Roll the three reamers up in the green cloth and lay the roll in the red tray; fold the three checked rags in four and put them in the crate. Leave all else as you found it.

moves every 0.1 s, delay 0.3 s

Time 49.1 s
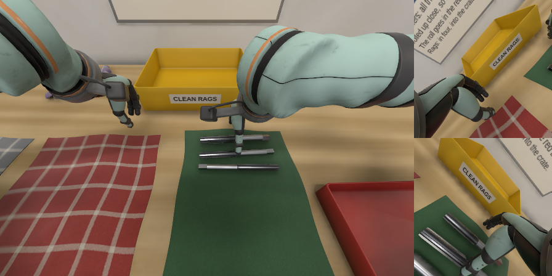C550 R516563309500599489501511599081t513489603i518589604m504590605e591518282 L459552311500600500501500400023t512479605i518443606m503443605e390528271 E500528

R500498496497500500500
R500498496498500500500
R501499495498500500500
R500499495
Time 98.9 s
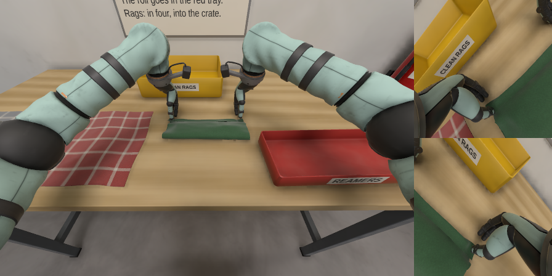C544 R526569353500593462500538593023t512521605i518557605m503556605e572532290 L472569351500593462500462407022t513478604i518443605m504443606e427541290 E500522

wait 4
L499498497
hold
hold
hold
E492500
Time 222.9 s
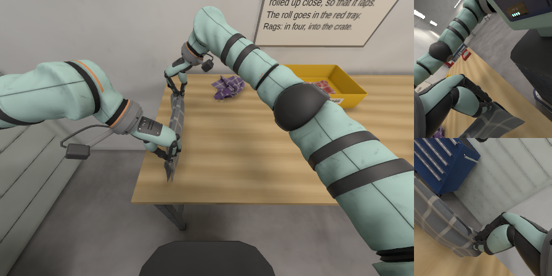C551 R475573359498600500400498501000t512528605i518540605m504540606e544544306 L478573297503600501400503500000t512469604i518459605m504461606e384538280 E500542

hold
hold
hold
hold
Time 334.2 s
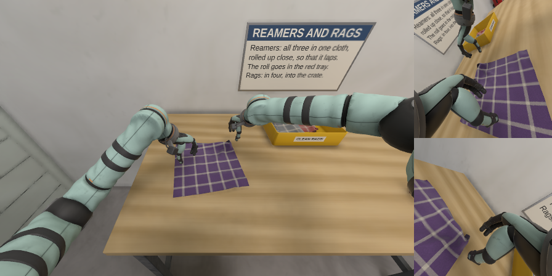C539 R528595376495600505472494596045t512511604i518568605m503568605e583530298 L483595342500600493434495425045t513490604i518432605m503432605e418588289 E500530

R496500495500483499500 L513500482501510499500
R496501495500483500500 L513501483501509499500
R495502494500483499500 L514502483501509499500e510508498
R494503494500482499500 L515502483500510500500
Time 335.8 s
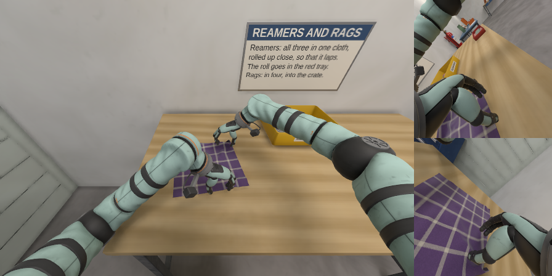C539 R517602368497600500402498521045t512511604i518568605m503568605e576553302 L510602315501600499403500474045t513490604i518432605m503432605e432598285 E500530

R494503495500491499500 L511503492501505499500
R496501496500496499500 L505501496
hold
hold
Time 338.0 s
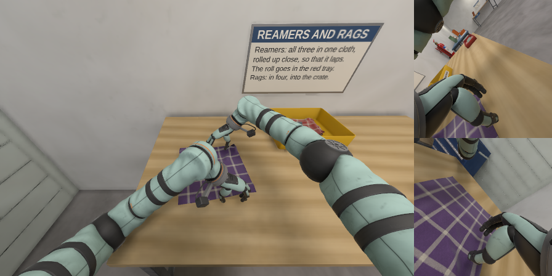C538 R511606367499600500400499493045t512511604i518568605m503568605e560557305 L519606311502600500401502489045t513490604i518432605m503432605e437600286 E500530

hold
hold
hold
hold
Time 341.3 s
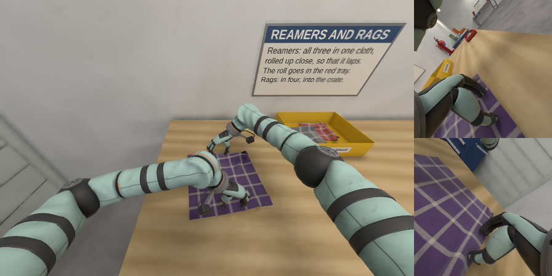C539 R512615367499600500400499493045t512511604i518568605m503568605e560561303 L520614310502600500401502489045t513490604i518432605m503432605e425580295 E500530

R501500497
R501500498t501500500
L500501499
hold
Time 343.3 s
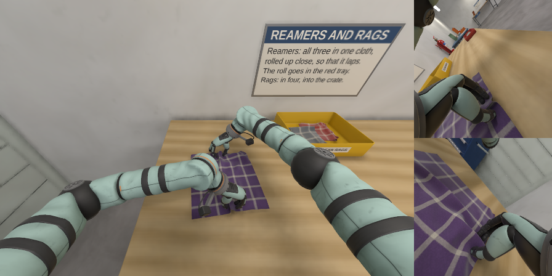C538 R512616367500600500400500493021t512519605i518553605m503553605e558562303 L521616310502600500401502489020t512482605i518449606m503450605e426581295 E500530

Rt500506500i500495500m500495500 Lt501493500i500507499m500505500
Rt501507500i500495500m500494500 Lt500493500i500507498m500505500
Rt500507500i500495500m500494500 Lt500493500i500506498m500506500
Rt500504499i500494499m500494499 Lt501492498i499505498m500503499
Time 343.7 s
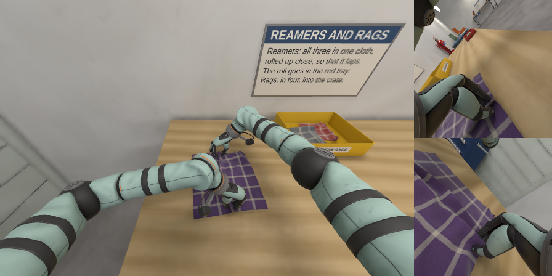C538 R512616367499600500400499493012t512524605i518548605m503549606e558562303 L521616310502600500401502489010t512477605i518454606m503455605e426581295 E500530

Rt500502499i500494498m500498499 Lt502480493i498512495m501506496
Rt501511497i499495498m500497498 Lt504470487i497518490m501510494
Rt502521493i498490496m501495497 Lt504470486i497519489m501511494
Rt503531487i498484492m501491495 Li496518490
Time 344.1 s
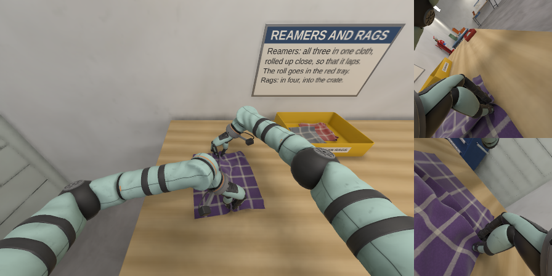C538 R512616367499600500400499493003t513527605i518542605m503543606e558562304 L521616310502600500401502489001t512474605i518460605m503459606e426581295 E500530

Rt503531485i498482490m501491495
hold
hold
hold
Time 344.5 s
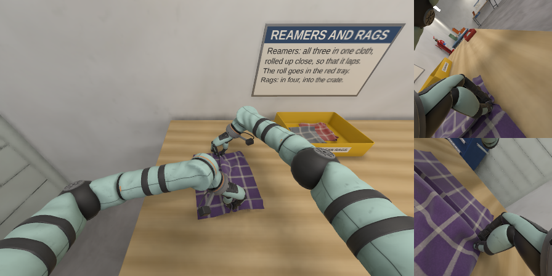C538 R512616367499600500400499493000t513530605i517541605m504542604e558562303 L521616310502600500401502489000t512471604i518461605m505460605e426581295 E500530

Ri498482491
R500497497 L499498499
R500492497 L499493499
R500488498 L500489499
R500486497 L500486499
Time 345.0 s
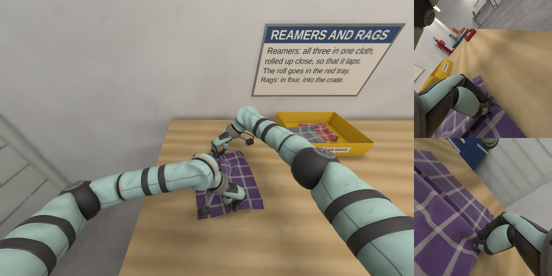C538 R512616367499600500400499493000t514530605i518542605m506542604e558562303 L521616310502600500401502489000t512471604i518461604m505460605e426581295 E500530

R500488496 L500489499
L500494498
hold
R500498498
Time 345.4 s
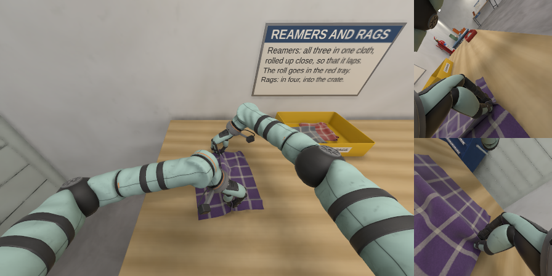C539 R512613366499600500400499493000t513531605i517542605m506542604e561560303 L520612310502600500401502489000t512471604i518461605m505461605e425579296 E500530

hold
hold
hold
R500494497 L500493499
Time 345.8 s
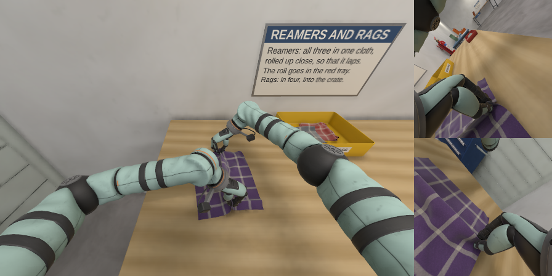C539 R512611366499600500400499493000t513531605i517542605m506542604e561559303 L520611310502600500401502489000t512471604i518461605m505461605e425578296 E500530

R500488497 L500488499500501500500
R500484497 L499483498
R500481497 L498480498
R500480496500501500500 L497480498500501501500
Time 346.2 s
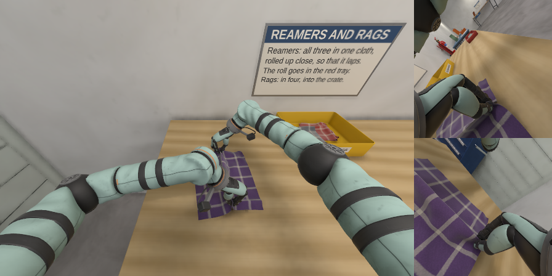C539 R512610366499600500400499493000t513531605i517542605m506542604e561559303 L520610310502600500401502489000t512471604i518461605m505461605e425577296 E500530

R499480496 L497480497
R499481496 L497480496
R498481496500501500500 L496481495500501500500
R497480495 L495481495500502500500
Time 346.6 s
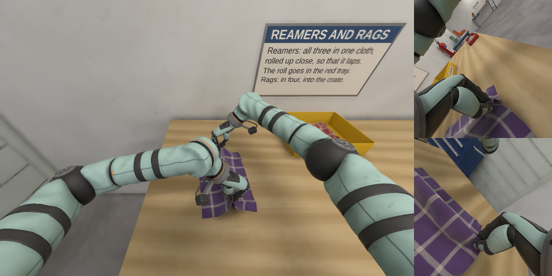C539 R512602366499600500400499494000t513531605i517542605m506542604e564556304 L520601309501600500400501490000t512471604i518461605m505461605e425572298 E500530

R497480494500501500500 L494480493500502501500
R496481492500501500500 L492481492500502501500
R495482491500501500500 L490482492499502500500
R494482491500501500500 L490483491499502500500
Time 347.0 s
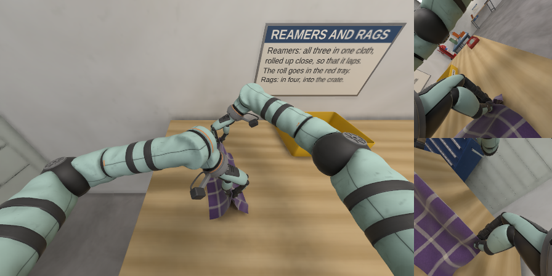C539 R511594365499600500400499495000t513531605i517542605m506542604e567552304 L518593307501600500400501492000t512471604i518461605m505461605e423566300 E500530

R492483490500501500500 L489485490
R492486490500501500500 L489487491500501501500
R492488490500501500500 L488488490500502501500
R491488489500501500500 L487489490500502500500
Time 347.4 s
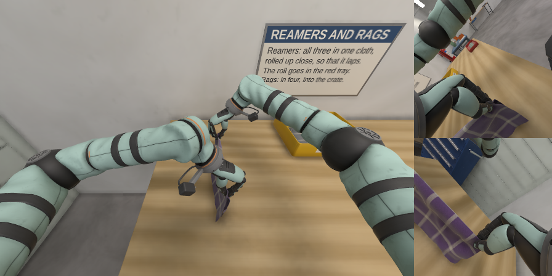C539 R509586362500600500400500496000t513531605i517542605m506542604e570548303 L513586304501600500400501495000t512471604i518461605m505461605e420560300 E500530

R489489488 L487490489
R487491488 L486491488499501500500e488499496
R487492488499501500500 L485492488500502500500
R489493489 L487495490
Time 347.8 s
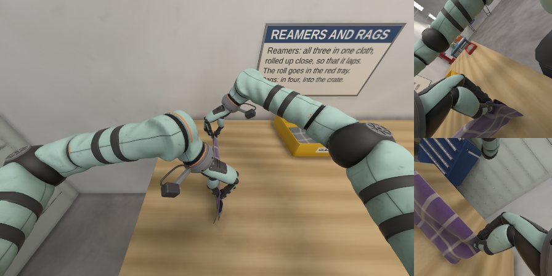C539 R505581358500600501400500498000t513531605i517542605m506542604e572545303 L508581300500600500400500497000t512471604i518461605m505461605e415556299 E500530

R492495492 L491496492
R496497495 L496497495
L499499498
hold
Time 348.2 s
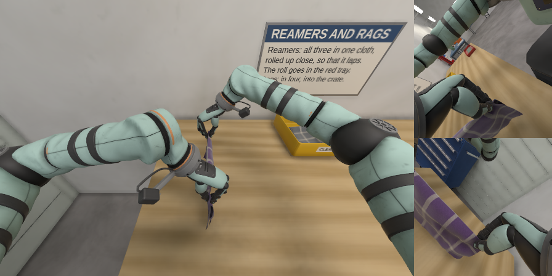C539 R499578353500600500400500499000t513531605i517542605m506542604e572543303 L502578295501600500400501499000t512471604i518461604m505461605e409555296 E500530

hold
hold
hold
R500499499
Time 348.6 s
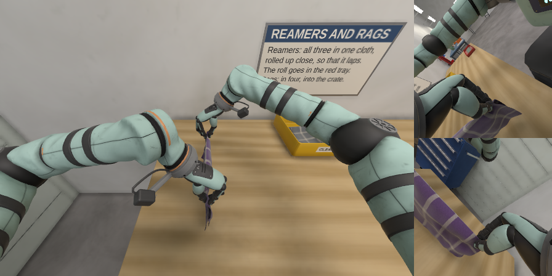C539 R499578353500600500400500499000t513531605i517542605m506542604e571543303 L501578295501600500400501499000t512471604i518461604m505461605e408554296 E500530

R500499500
hold
R500498499501500500500
hold
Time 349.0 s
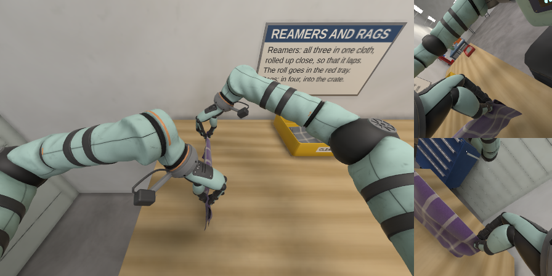C539 R499578353500600500400500499000t513531605i517542605m506542604e571543303 L501578295500600500400500499000t512471604i518461604m505461605e408554296 E500530

hold
hold
hold
hold
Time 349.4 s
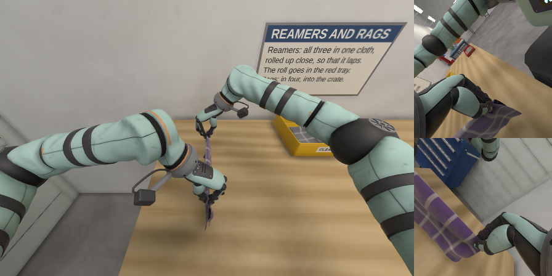C539 R499578353500600500400500499000t513531605i517542605m506542604e571543303 L501578295500600500400500499000t512471604i518461604m505461605e408554296 E500530

hold
hold
hold
hold
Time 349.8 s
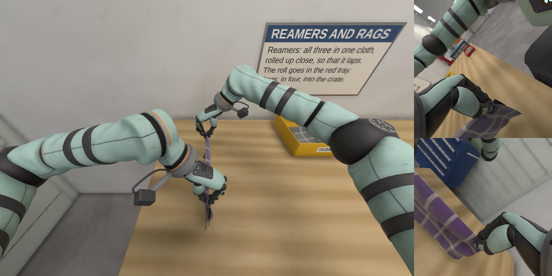C539 R499578353500600500400500499000t513531605i517542605m506542604e571543303 L501578295500600500400500499000t512471604i518461604m505461605e408554296 E500530

hold
hold
hold
hold
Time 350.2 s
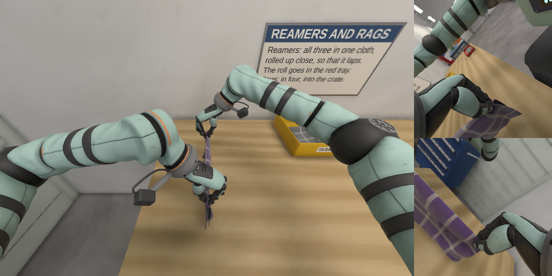C539 R499578353500600500400500499000t513531605i517542605m506542604e571543303 L501578295500600500400500499000t512471604i518461604m505461605e408554296 E500530

R503503498 L503502499
R506507498 L505506499
R508509499 L508510499
R510511499 L511511499500500501500
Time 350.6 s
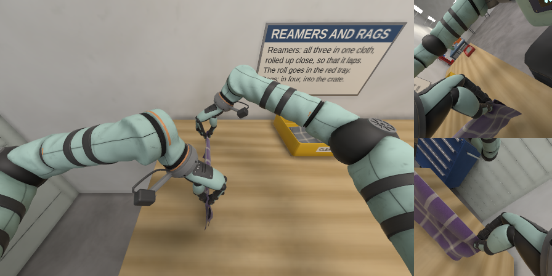C539 R499578353500600500400500499000t513531605i517542605m506542604e571543303 L501579295500600500400500499000t512471604i518461604m505461605e408554296 E500530

R513511499500500501500 L513511498500500502500
R514508499500500503500 L514509498500500503500
R515508498500500504500 L515508499500500503500
R516507498500500503500 L515507499500500503500
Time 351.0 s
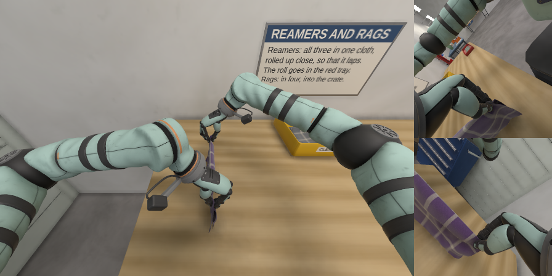C539 R502583353500600500400500499000t513531605i517542605m506542604e574546302 L505583295500600500400500499000t512471604i518461604m505461605e411557297 E500530

R515507499500500503500 L515508498501500504500
R515508499500500503500 L515508499501500504500
R515509499500500504500 L514508499500500504500
R514509499499500504500 L514509499500500504500
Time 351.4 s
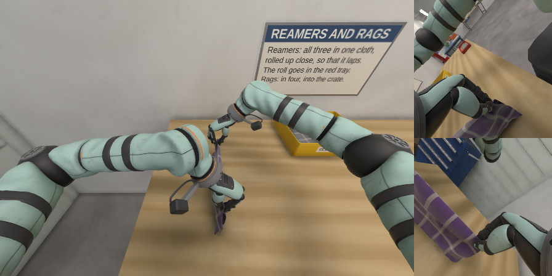C539 R508587353495600501400495499000t513531605i517542605m506542604e581550301 L511587295495600499400495499000t512471604i518461604m505460605e419558300 E500530

R513509499499500504500e509508494 L514510499500500504500
R514509499500500504500 L513510499501500504500
R513509498500500504500 L513509498501500505500
R513510499500500505500 L513509498500500505500e521504501
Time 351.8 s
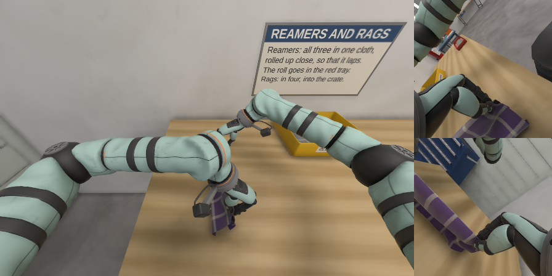C539 R515592353489599500401489499000t513531605i517542605m506542604e586555298 L518593295487599499401487500000t512471604i518461604m505460605e428557302 E500530

R514510499500500505500 L513510499500500505500
R513510499500500505500 L513510499500500505500
R513510499500500505500 L513510499501500506500
R513510499500500506500 L513510499501500506500
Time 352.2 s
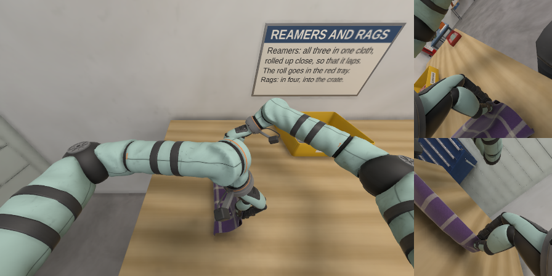C539 R521597353481598500402481499000t513531605i517542605m506542604e591559296 L524598295479598499402479500000t512471604i518461604m505460605e437558303 E500530

R513510498501500506500 L512511498500500506500
R512510499501500506500 L512511499500500506500
R512510499500500506500 L512510499501500506500
R513510499500500506500e500518494 L513509499501500506500
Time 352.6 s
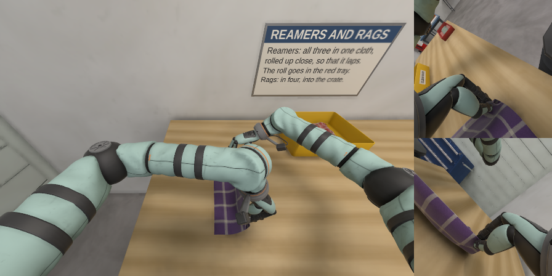C539 R527603353473596500404473499000t513531605i517542605m506542604e595565292 L530603295470595499405470500000t512471604i518461604m505460605e447557303 E500530

R513509499500500505500e498521494 L513510499500500506500
R513509499500500505500e496519495 L513510498500500505500
R513509499500500505500e495517495 L513509498501500505500
R513508498500500504500e495515496 L514508499501500505500
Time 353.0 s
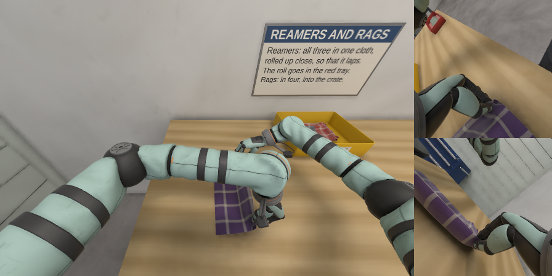C539 R533607353464593500407464499000t513531605i517542605m506542604e597572289 L535608295460592499408460500000t512471604i518461604m505460605e457557302 E500530

R514508498500500503500 L514508499501500504500
R514507499500500503500 L514507498500500502500e520500491
R511504499500500502500e495507499 L511505499500500501500e516496493
R507502499500500501500e494507500 L507502499501500501500e512496495
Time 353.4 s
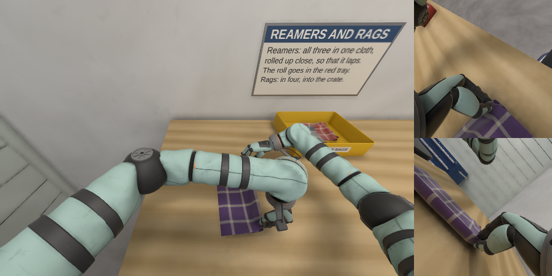C539 R538611353458591500409458499000t513531605i517542605m506542604e596579286 L541612295453588499412453500000t512471604i518461604m505460605e468557298 E500530

R503501499 L503500499e507499497
hold
hold
hold
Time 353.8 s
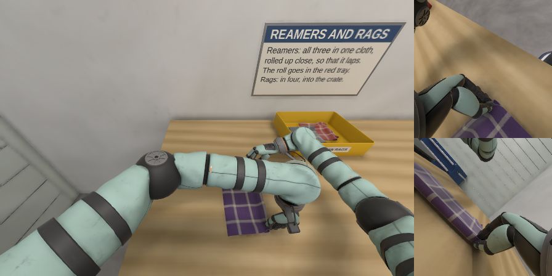C539 R544614353455589500411455499000t513531605i517542605m506542604e595583285 L546615295450587499413450500000t512471604i518461604m505460605e475556295 E500530

hold
hold
hold
R498498499
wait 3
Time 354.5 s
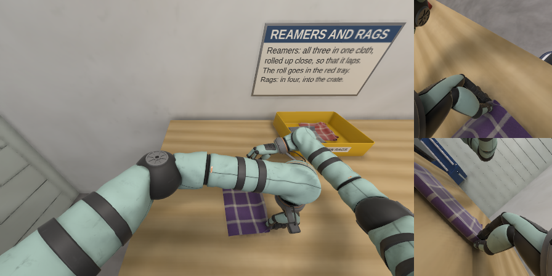C539 R544615354455589500411455499000t513531605i517542605m506542604e595583285 L546616295450587500413450500000t512471604i518461604m505460605e475556295 E500530

R500497498t503526488i499484492m498493496 L500498498t503474489i497516492m499508495
R502497498t501512495i500496497m498500499 L501497499t502487495i499503498m499498498e504495499
R502497499t500496499i501511500m498511500 L501497499t501502499i500487501m499488500e504492499
R501497499t500490500i500515500m498514500 L501497499t500508500i500482501m498484501e504493499
R501496498t500488501i500516500m498514501 L501497499t501511501i500482500m498487500e504494498
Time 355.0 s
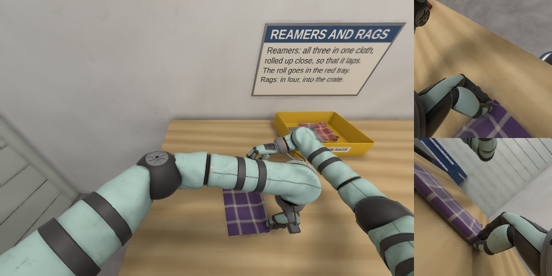C539 R544614354455589500411455499000t513531605i517542605m506542604e595582285 L546616295450587500413450500000t512471604i518461604m505460605e476556295 E500530

R502497498t500492501i500508500m499507501 L501497499t500508501i500490500m499491500e504494498
R502497499 Le503495499
R502497499 L500498499i500497500m500498500
R502497499m500499500e496504501 L501497499i500497500e504495498
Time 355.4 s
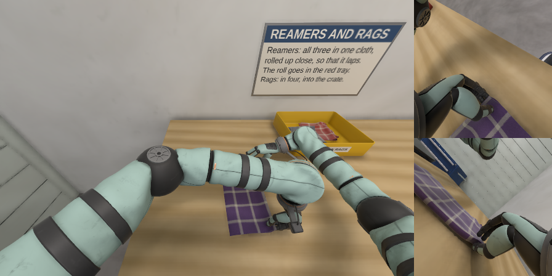C539 R545614354455589500411455499019t513524604i518555605m504556605e596582285 L547615295450587500413450500017t513476604i518446605m504446605e477552294 E500530

R501497499e494505501 L501497499i500497500e504493498
R500497498 Lt500499500i500499500
Li500501500
hold
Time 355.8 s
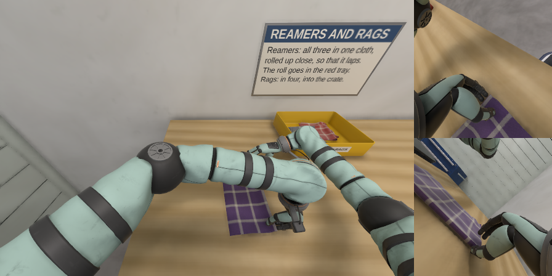C539 R546613354455589500411455499025t513521605i518558605m503558605e596582285 L548614295450587500413450500024t513479604i518442605m503442605e478549294 E500530

hold
hold
R499490499500502497500t500498500i500502500m500503500 L500491499500499496500t500504500i500497500m500497500e496492502
R499482498500503493500t500492500i500508500m500509500 L500482499500497493500t500509500i500491500m500491500
R498477498500504490500t500488500i500512500m500513500 L498477499501495490500t500513500i500488500m500488500
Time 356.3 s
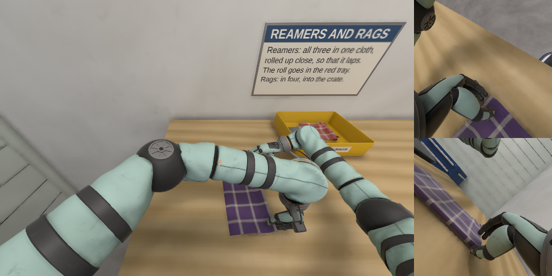C539 R547613353455589500411455499025t513520605i518558605m503557605e596583285 L548614295450587500413450500024t513479604i518442605m503442605e479548294 E500530

R499476498500506489500 L497478499501494487500t500510500
R500480497498509492500 L496481500500491489500
R500486496497512495500 L495485501500488493500
R502488494498513496500 L493486502501487495500
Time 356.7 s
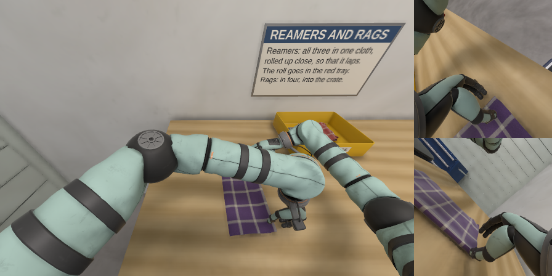C538 R547607354463593501407463503039t513514605i518565605m503565605e599580284 L549608295459591498409459495039t513486605i518434605m503434605e473543296 E500530

R503489492498513497500 L489487502501486495500
R502489490497514497500 L486489503501486495500
R501490489497514497500 L484490505501486495500
R502492488497513497500 L483490505500486495500
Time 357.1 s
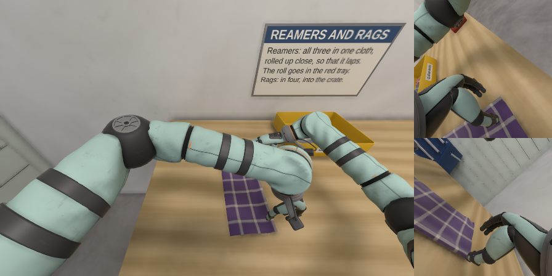C539 R548601353473596503405473518049t513509605i518570605m503571605e606576281 L548602296471595495406470482050t513492605i518429605m503430605e466538299 E500530

R502492487497513496500 L483491505500487495500
R502493487497513496500 L483493506501487496500
R501494487497513497500 L482494507501486496500
R501496487497513497500 L483495507501486495500
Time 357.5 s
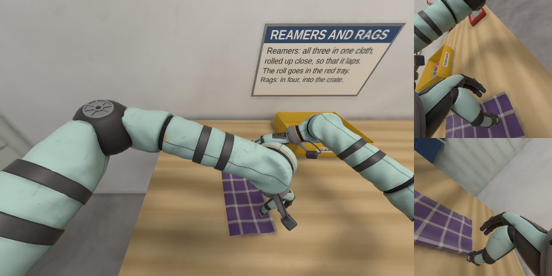C538 R549598349479598505410479539050t513508605i518570605m503571605e613572275 L542598298480598491410478461050t513492605i518429605m503430605e456532301 E500530

R500496487498513497500 L484496507501486495500
R499497487498513498500 L485497507501486496500
R498499488497513499500 L487499507501486497500
R498500488497514500500 L488500508502486497500
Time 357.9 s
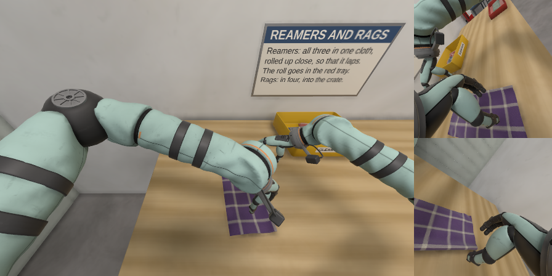C538 R551595343486599504421487560050t513508605i518570605m503571605e619566271 L534595302492599489421487441050t513492605i518429605m503430605e448529302 E500530

R497501488497514501500 L489501509502486498500
R496502487497514501500 L488502511501486498500
R496502487498514501500 L488503511501486497500
R494503486498513501500 L489504512502486497500
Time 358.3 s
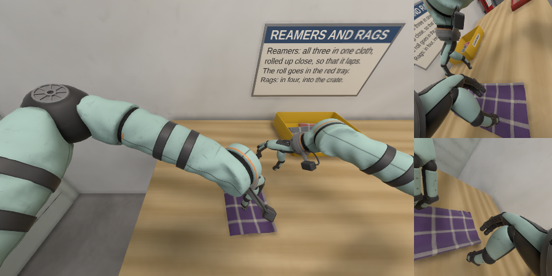C538 R551595338489599503433490574050t513508605i518570605m503571605e622562267 L530595305499599489433491426050t513492605i518429605m503430605e443527302 E500530

R493505486497513501500 L489504514502486498500
R494506486497514500500 L489505514501485498500
R493507486497514500500 L489507514501485497500
R492508485497514501500 L490508515502486497500
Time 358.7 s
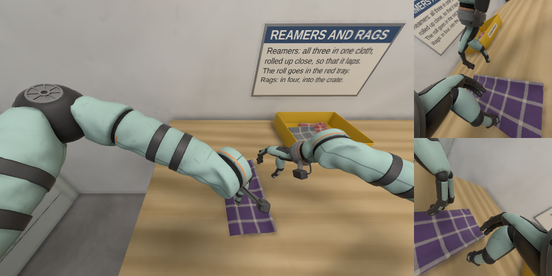C538 R549597332487599502453492588050t513508605i518570605m503571605e624561265 L524597311506600492453496412050t513492604i518429605m503429605e440527302 E500530

R491508486498513501500 L490509515502486498500
R493507488498511500500 L492508512501489498500e503504501
R495504491499508500500 L495505509501492498500
R496501495499504500500 L497502504
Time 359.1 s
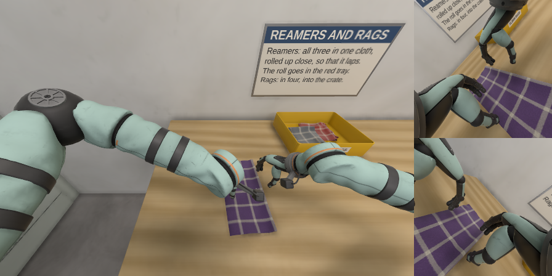C538 R547601327487599500471496595050t513508605i518570605m503571605e623563266 L521600317511599495471499404050t513492604i518429605m503429605e439529302 E500530

R498499498 L498499500
hold
hold
R500501500 L499501499
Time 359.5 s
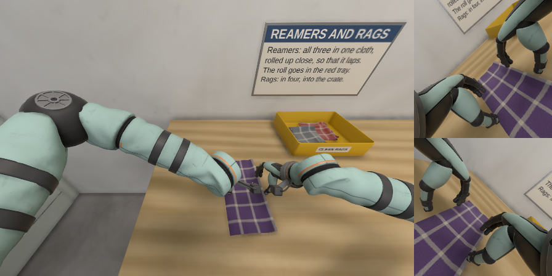C539 R544603322486599500485498599050t513508605i518570605m503571605e622565267 L518604323514599499486501401050t513492604i518429605m503429605e440530302 E500530

R500504501 L500504500
R500506502 L500506501
R499507502 L500507501
R499507502 L500508501
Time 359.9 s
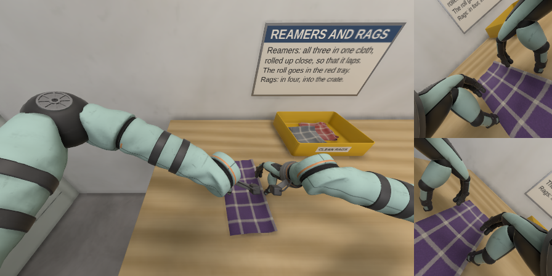C539 R545604323486599500485498599050t513508605i518570605m503571605e622565267 L518604323514599499486501401050t513492605i518429605m503429605e440530302 E500530

R499507502 L500508500500499500500
R500508501 L500507500
R500508501 L499507500
R499507501 L499508500
